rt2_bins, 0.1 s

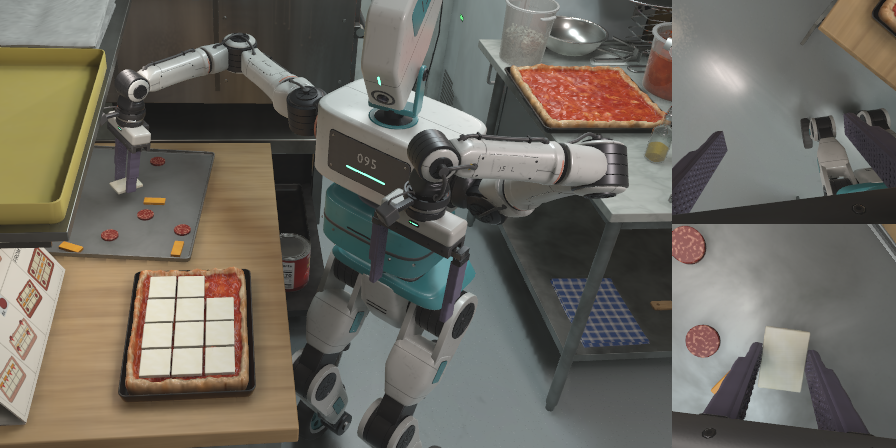R 297 -611 53, 13 -8 -99, -20 -98 5, 47. L 406 287 303, 0 0 -100, 0 -100 0, 128. Base. Camera 1241 739 1114, -65 -48 -59, -63 77 7

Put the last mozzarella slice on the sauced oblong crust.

0 132 147 128 127 128 138 163 128 128 128 128 128 128 0 128 128 128
